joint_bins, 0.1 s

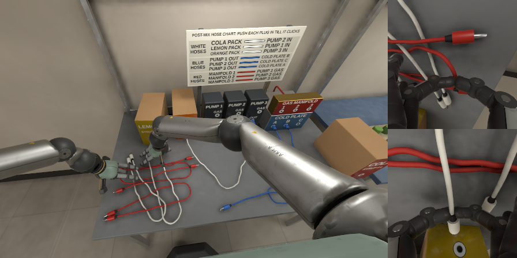R joints 71 -7 -103 51 -53 -18 39, 616 118 18, 29 15 -94, -28 96 7, 1, tips 0 -10 126, 23 95 135, 0 8 128, -23 87 142. L joints 81 59 -114 103 -45 -10 40, 501 289 41, 17 -19 -97, 0 98 -20, 0, tips 0 12 131, 23 -78 145, 0 -3 133, -23 -78 145. Torso joints 816. Base. Camera 134 -7 740, 66 -9 -75, -13 -99 0

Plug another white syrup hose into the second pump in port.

133 133 130 142 122 123 145 0 128 126 131 128 126 129 128 131 132 128 127 129 128 128 128 128 128 128 128 0 128 128 128 128 128 128 128 128 128 128 128 128 128 128 128 128
